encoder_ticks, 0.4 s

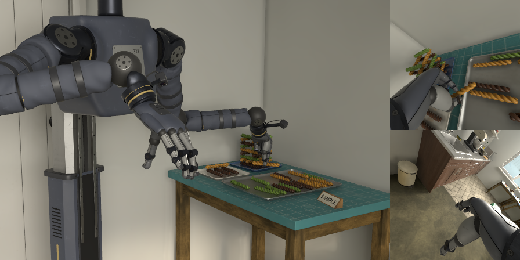R joints 37 69 -36 125 -129 76 -133, 490 -307 284, 0 0 -100, 100 0 0, 96, tips 15 -12 123, 21 106 124, 4 106 125, -13 107 122, -28 104 102. L joints -24 30 51 87 5 -75 63, 174 736 62, 0 0 -100, 24 -97 0, 3, tips 15 -33 124, 16 -57 125, 6 -44 68, -10 -40 60, -21 -40 54. Torso joints 790. Base. Camera 1151 -1181 541, -56 81 -16, 82 57 0
2473,2831,1641,3470,585,2917,532,96,15,-12,123,21,106,124,4,106,125,-13,107,122,-28,104,102,1776,2395,2628,3038,2104,1194,2765,3,15,-33,124,16,-57,125,6,-44,68,-10,-40,60,-21,-40,54,790,0,0,2048

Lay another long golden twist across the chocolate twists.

2473,2831,1640,3470,585,2916,532,96,15,-12,123,21,106,124,4,106,125,-13,107,122,-28,104,102,1760,2304,2724,3118,2013,1011,2934,0,16,-44,121,17,-48,122,6,-44,63,-10,-41,57,-21,-41,52,790,0,0,2048
